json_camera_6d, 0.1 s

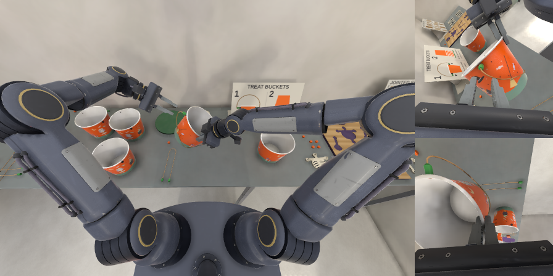R -34 0 633, -60 23 76, -21 88 -43, 4. L -149 -124 629, 81 39 45, -48 87 10, 26. Base. Head 0 54. Camera 778, 0 -58 -81
{"right": {"position": [-0.034, 0.000, 0.633], "rotation": [0.771, 0.421, 0.478, -0.211, 0.877, -0.432], "gripper": 0.004}, "left": {"position": [-0.149, -0.124, 0.629], "rotation": [0.349, 0.297, -0.889, -0.478, 0.872, 0.105], "gripper": 0.026}, "base": [0.000, 0.000, 0.000], "head": [-0.002, 0.950]}

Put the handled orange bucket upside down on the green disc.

{"right": {"position": [-0.031, 0.000, 0.631], "rotation": [0.714, 0.429, 0.553, -0.191, 0.879, -0.436], "gripper": 0.000}, "left": {"position": [-0.150, -0.128, 0.621], "rotation": [0.383, 0.135, -0.914, -0.391, 0.920, -0.028], "gripper": 0.026}, "base": [0.000, 0.000, 0.000], "head": [-0.001, 0.950]}
